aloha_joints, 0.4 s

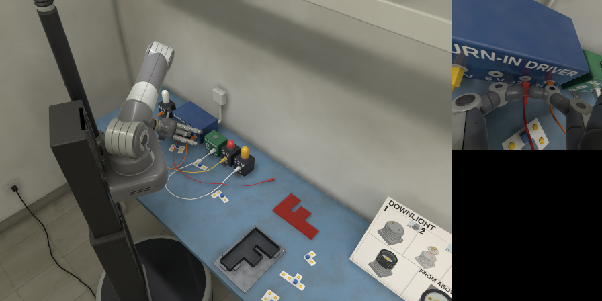R joints -58 74 24 108 88 -87 78, 346 454 44, 79 10 -61, 37 -87 34, 6, tips 0 -17 157, 30 124 157, 0 11 159, -30 126 156. Torso joints 896. Base. Camera 76 -939 1324, 23 67 -71, 94 -33 -1
[-1.007, 1.289, 0.415, 1.892, 1.545, -1.514, 1.366, 0.04, 0.000, -0.017, 0.157, 0.030, 0.124, 0.157, 0.000, 0.011, 0.159, -0.030, 0.126, 0.156, 0.896, 0.000, 0.000, 0.000]

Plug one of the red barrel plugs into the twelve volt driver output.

[-0.981, 1.295, 0.423, 1.870, 1.527, -1.508, 1.336, 0.00, 0.000, -0.006, 0.150, 0.030, 0.125, 0.158, 0.000, -0.008, 0.147, -0.030, 0.126, 0.156, 0.895, 0.000, 0.000, 0.000]
